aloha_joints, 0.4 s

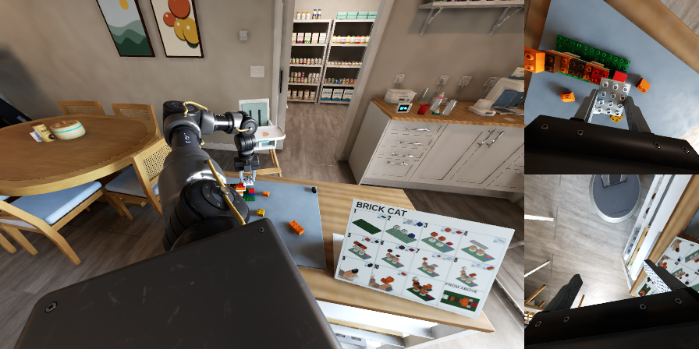R joints 126 22 -93 133 -74 32 -156, 364 -130 369, 0 0 -100, 0 100 0, 110. L joints 57 97 -75 89 -73 4 -21, 273 710 133, 0 0 -100, 97 -24 0, 47. Torso joints 804. Base. Head 67 39. Camera 84 79 691, 30 72 -63, 92 -39 0
[1.002, 1.698, -1.311, 1.546, -1.268, 0.078, -0.374, 0.43, 2.201, 0.388, -1.618, 2.313, -1.292, 0.555, -2.722, 1.00, 0.804, 0.000, 0.000, 0.000, 1.171, 0.679]

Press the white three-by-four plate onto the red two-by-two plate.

[1.007, 1.704, -1.402, 1.465, -1.190, 0.112, -0.549, 0.34, 2.205, 0.390, -1.617, 2.312, -1.293, 0.560, -2.725, 1.00, 0.802, 0.000, 0.000, 0.000, 1.171, 0.679]
